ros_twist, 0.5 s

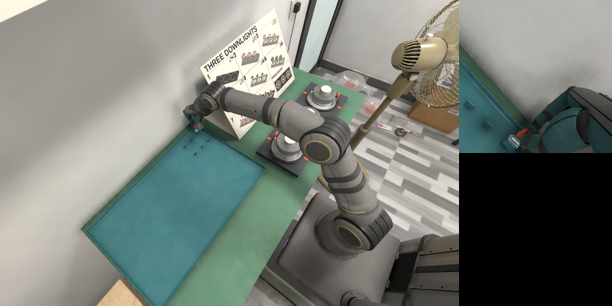R 659 -13 70, 0 0 -100, 100 4 0, 0, tips 13 33 104, 13 47 105, 5 37 55. Base. Camera 238 287 688, 34 -38 -86, -80 -60 -5

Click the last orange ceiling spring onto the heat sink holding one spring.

twist: {linear: {x: -0.036, y: 0.000, z: 0.096}, angular: {x: 0.00, y: 0.00, z: 0.00}}
gripper: {position: 0.000}
thumb: {thumb_x: 0.000, thumb_y: 0.000, thumb_z: 0.000}
index: {index_x: 0.000, index_y: 0.000, index_z: 0.000}
middle: {middle_x: 0.000, middle_y: 0.001, middle_z: -0.003}
cmd_vel: {linear: {x: 0.000, y: 0.000}, angular: {z: 0.000}}
